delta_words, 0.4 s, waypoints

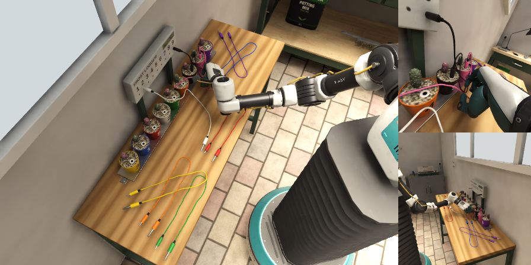R 7 1012 861, -39 87 32, 12 -29 95, 9, tips 17 30 106, 18 64 108, 6 44 74, -10 40 66, -21 39 60. Base. Camera 1064, -1 86 51, 100 1 0

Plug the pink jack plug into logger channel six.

R left 12 down 20 away 9 tipaway 0 open 1t500500500i500501500m500500499r500501499l500500500 B500500500
